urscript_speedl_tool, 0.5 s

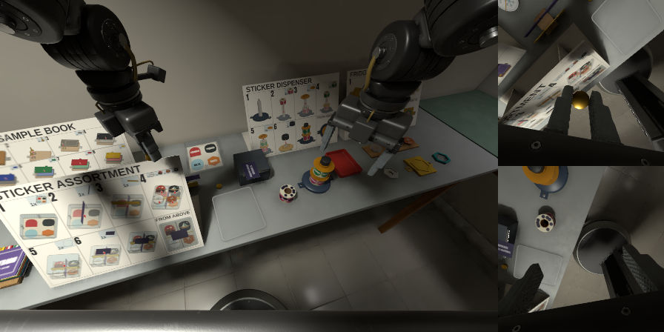R 218 305 283, 0 100 0, 76 0 -64, 99. L -210 290 283, 0 100 0, 77 0 -64, 21. Base. Head 0 50. Camera 617, 0 77 64, 100 0 0

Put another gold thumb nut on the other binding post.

speedl(in_tool([0.000, 0.000, 0.000, 0.00, 0.00, 0.00]), a=5) # right
rq_move(25) # right
speedl(in_tool([0.000, 0.000, 0.000, 0.00, 0.00, 0.00]), a=5) # left
rq_move(255) # left
set_base([0.001, 0.000, 0.592])
set_head([0.00, 0.00])
